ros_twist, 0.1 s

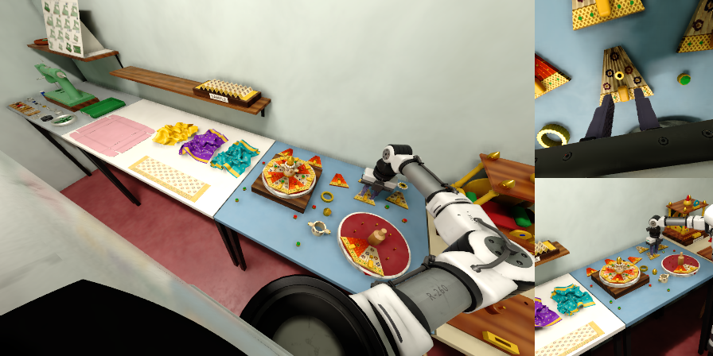R 837 -128 838, 1 1 -100, 2 -100 -1, 29. Base. Camera 239 37 1445, 59 31 -74, 47 -88 0

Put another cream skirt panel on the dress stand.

twist: {linear: {x: 0.003, y: 0.002, z: -0.037}, angular: {x: 0.00, y: 0.00, z: 0.00}}
gripper: {position: 0.029}
cmd_vel: {linear: {x: 0.000, y: 0.000}, angular: {z: 0.00}}
